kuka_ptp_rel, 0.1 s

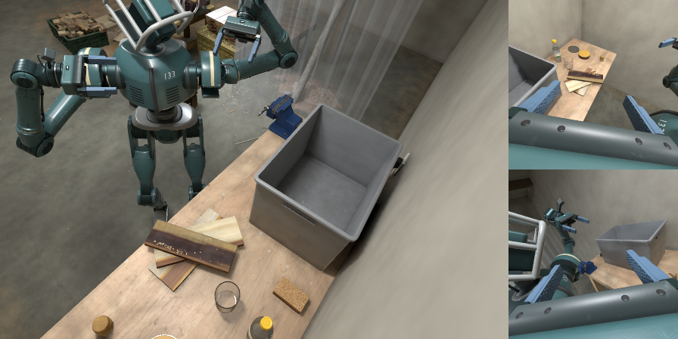R joints 64 31 -7 122 -59 73 4, 298 -82 1379, -10 99 -7, 99 9 -13, 110. L joints 63 104 21 126 -46 88 25, 210 274 1397, 78 -37 -50, -46 -89 -6, 110. Torso joints 436. Camera 1075 150 1926, -59 18 -78, 15 98 12

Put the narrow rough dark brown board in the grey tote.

R: PTP_REL {A1 -0.52, A2 0.07, A3 0.14, A4 0.30, A5 0.00, A6 -0.03, A7 -0.20}
L: PTP_REL {A1 0.50, A2 -0.49, A3 -0.29, A4 0.42, A5 -0.25, A6 0.19, A7 0.34}
SET_torso({t1 -8.1})
